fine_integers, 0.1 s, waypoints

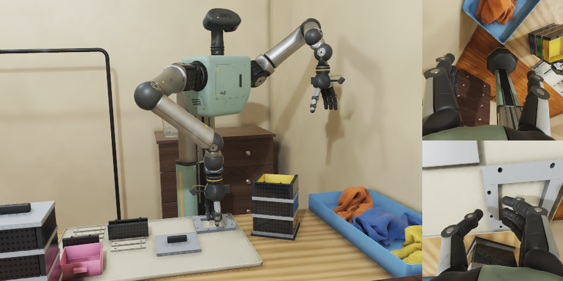R 342 -321 55, -2 2 -100, -83 55 3, 35, tips 0 -27 145, 23 25 147, 0 26 147, -23 25 147. L 482 202 445, 0 0 -100, 0 -100 0, 126, tips 0 76 145, 23 -74 147, 0 -74 147, -23 -74 147. Base. Camera 1373 -1314 607, -71 68 -17, 69 72 -3
34233,-32098,5490,14834,-27616,-479,3498,0,-2710,14507,2303,2545,14652,0,2557,14681,-2303,2515,14677,48188,20239,44523,-31405,2,29,12610,0,7573,14486,2303,-7403,14656,0,-7403,14656,-2303,-7403,14656,0,0,0

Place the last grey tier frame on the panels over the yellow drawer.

34233,-32098,3990,14844,-27667,-460,3510,0,-2725,14501,2303,2591,14646,0,2567,14675,-2303,2451,14667,48148,20241,44488,-31411,2,13,12610,0,7574,14486,2303,-7403,14656,0,-7403,14656,-2303,-7403,14656,-33,-33,-1
